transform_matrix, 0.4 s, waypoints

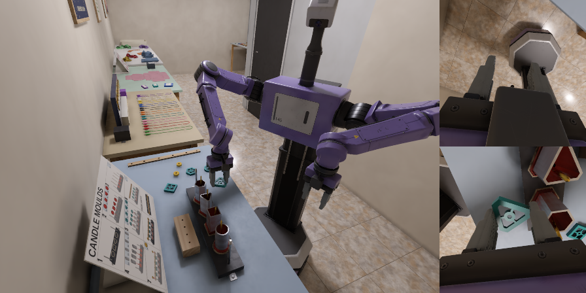R 500 -102 130, 0 0 -100, 90 -44 0, 48. L 399 239 187, 0 0 -100, -10 -99 0, 51. Base. Camera 1024 341 718, -65 -55 -52, -66 75 3
right matrix: 0.438 0.899 0.004 0.500 0.899 -0.438 0.001 -0.102 0.002 0.003 -1.000 0.130; gripper: 0.048
left matrix: 0.995 -0.103 -0.002 0.399 -0.103 -0.995 -0.002 0.239 -0.001 0.002 -1.000 0.187; gripper: 0.051
base: 0.000 0.000 0.000

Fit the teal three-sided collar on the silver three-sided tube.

right matrix: 0.837 0.548 -0.001 0.568 0.548 -0.837 0.000 -0.103 -0.001 -0.001 -1.000 0.208; gripper: 0.043
left matrix: 0.995 -0.103 -0.002 0.399 -0.103 -0.995 -0.002 0.239 -0.001 0.003 -1.000 0.187
